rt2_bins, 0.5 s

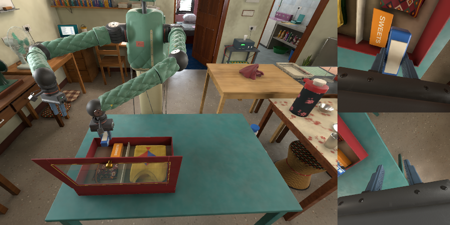R 795 -447 242, 10 0 -100, -30 -95 -3, 45. L 880 -203 131, 0 0 -100, 6 -100 0, 34. Base. Camera 1502 96 813, -77 6 -63, 5 100 3

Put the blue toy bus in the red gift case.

0 128 128 128 128 128 128 151 141 105 115 127 129 116 185 128 128 128
